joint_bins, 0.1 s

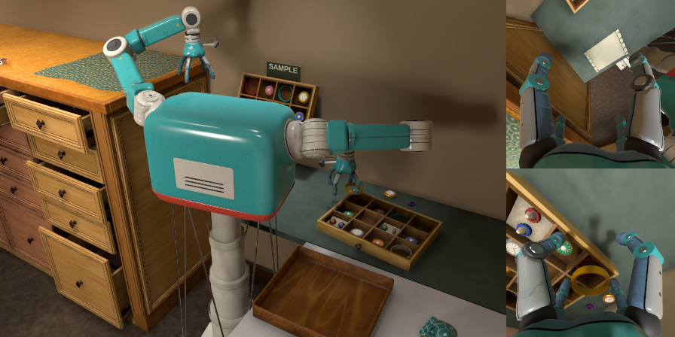R joints 57 75 -78 122 75 -70 81, 352 -320 100, -1 1 -100, 95 -32 -1, 94, tips 0 -54 124, 54 0 123, 0 54 123, -54 0 123. L joints 98 75 -59 106 -63 110 -31, 387 288 461, 0 0 -100, 0 -100 0, 126, tips 0 73 123, 73 0 123, 0 -73 123, -73 0 123. Torso joints 534. Base. Camera -1111 -561 1021, 80 33 -50, 37 -93 -2

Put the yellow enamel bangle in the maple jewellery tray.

121 143 127 137 126 136 123 161 128 128 128 128 128 128 128 128 128 128 128 128 128 128 128 128 128 128 128 255 128 128 128 128 128 128 128 128 128 128 128 128 128 128 128 128
